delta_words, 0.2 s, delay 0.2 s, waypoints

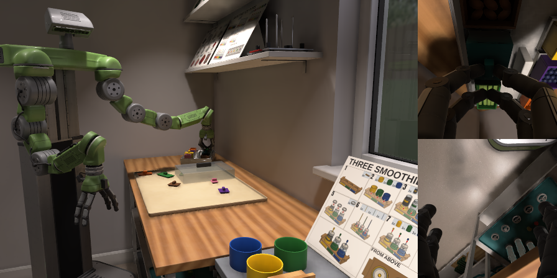R -403 443 1091, 0 100 0, 46 0 89, 126, tips 18 -74 147, 18 74 147, -18 74 147, -18 -74 147. L -17 394 2049, 0 93 36, -99 -4 11, 8, tips 18 13 146, 18 -10 146, -18 -6 144, -18 6 144. Base. Camera 480, 0 16 99, 100 1 0

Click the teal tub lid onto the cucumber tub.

R right 0 tipaway 0t500500500i500500500m500500500r500500500 L up 12 near 3 tipaway 0 open 10t500505500i500493500m500493500r500507500 B500500500
